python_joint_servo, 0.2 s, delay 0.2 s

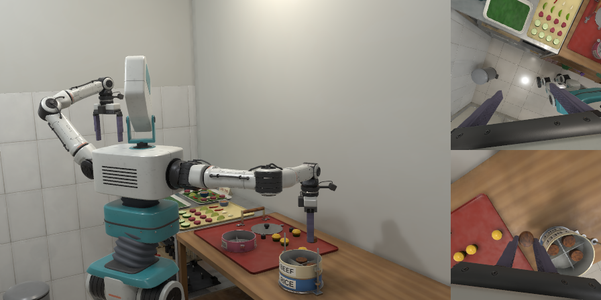R joints 70 99 -75 96 -88 85 67, 321 -588 946, 0 -1 -100, -94 -35 0, 40. L joints 13 139 11 95 142 -105 12, 299 395 1285, 0 0 -100, 0 -100 0, 128. Torso joints 390. Base. Camera -1226 -1109 1568, 86 49 -17, 49 -87 -3
right.servo_j([1.221, 1.733, -1.309, 1.673, -1.530, 1.481, 1.164])
right.gripper.move(0.040)
left.servo_j([0.222, 2.420, 0.189, 1.664, 2.481, -1.841, 0.212])
left.gripper.move(0.128)
torso.move(0.390)
base.move(0.000, 0.000, 0.000)

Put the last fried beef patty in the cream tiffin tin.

right.servo_j([1.274, 2.064, -1.386, 1.924, -1.465, 1.454, 1.150])
right.gripper.move(0.039)
left.servo_j([0.223, 2.418, 0.188, 1.667, 2.479, -1.839, 0.213])
torso.move(0.391)
